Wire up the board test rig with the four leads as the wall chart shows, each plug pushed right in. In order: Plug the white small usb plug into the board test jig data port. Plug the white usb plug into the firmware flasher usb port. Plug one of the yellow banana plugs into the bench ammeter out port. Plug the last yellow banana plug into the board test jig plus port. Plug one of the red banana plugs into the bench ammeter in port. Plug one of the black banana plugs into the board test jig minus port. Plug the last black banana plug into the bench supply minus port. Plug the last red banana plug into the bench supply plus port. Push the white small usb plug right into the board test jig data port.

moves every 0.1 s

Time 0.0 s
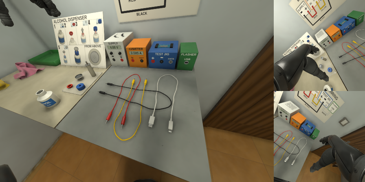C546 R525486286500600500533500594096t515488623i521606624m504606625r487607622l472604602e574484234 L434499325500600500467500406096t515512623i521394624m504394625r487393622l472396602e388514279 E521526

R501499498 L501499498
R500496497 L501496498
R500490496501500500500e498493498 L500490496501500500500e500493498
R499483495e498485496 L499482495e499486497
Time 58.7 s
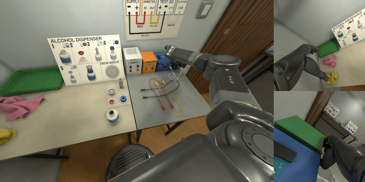C552 R591619408521597510595478523004t517533606i519558608m507545563r490543556l478542551e587557327 L368508290500600500541500409096t515512623i521394624m504394625r487393622l472396602e373524225 E476548

Rt500499500i500501500
Rt500498500i500501500
Rt500497500i500501499
Rt501497501i500502499
Rt500492500i499510499m500499504r500500503l500499502
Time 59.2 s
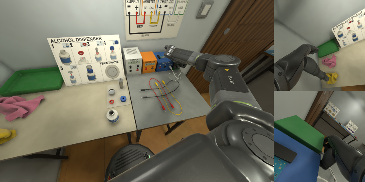C552 R591619408521597510595478523008t517529607i519561608m507545563r490543556l478542551e587557327 L368508290500600500541500409096t515512623i521394624m504394625r487393622l472396602e373524225 E476548

Ri499508500m500499506r500499504l501497503
Rt500497499i499505500m500500506r500497504l501498505
Rt500501500m500500506r500499505l500499503
Rm500500505l500500502
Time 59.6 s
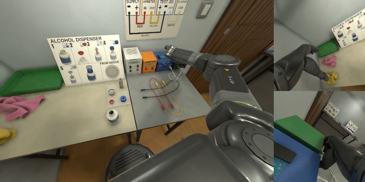C552 R591619408521597510595478523017t517524606i517568608m507544571r490540562l478539556e587557327 L368508290500600500541500409096t515512623i521394624m504394625r487393622l472396602e373524225 E476548

Rr500500504l500500502
R500495497m500500502r500500502
R501487493r500500502l501500502
R501476483
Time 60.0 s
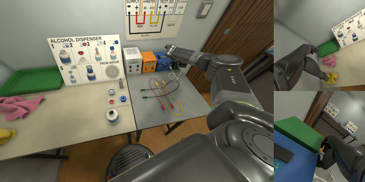C552 R591616407521597510595478523016t517525607i517568607m507544574r490541565l479539559e589557326 L368508290500600500541500409096t515512623i521394624m504394625r487393622l472396602e373524225 E476548

R501465470
R496459458500500501500t500502500i500499500l500500501e535482478
R490458450500499502500t500507498i500494498m500500498r500500499l500500499e534482476
R480463448499498504500t500502499i500499499m499500500r500499500l500500501
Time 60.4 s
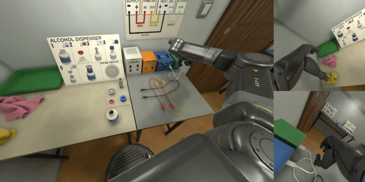C552 R589601391519598511595479524010t517529606i518565606m507544573r490541565l479539559e601550318 L369507290500600500541500409096t515512623i521394624m504394625r487393622l472396602e373524225 E476548

R471468449499497505500t500506498i501494498m500500499r500500499l500500499
R460476453499496507500t500499501i500501501m500500501r500500501l500500501
R451485458499496507500t500501500i500498500r500501500l501500500
R444496465498497507500t500497501i499502501r500500501l500500501e489493510
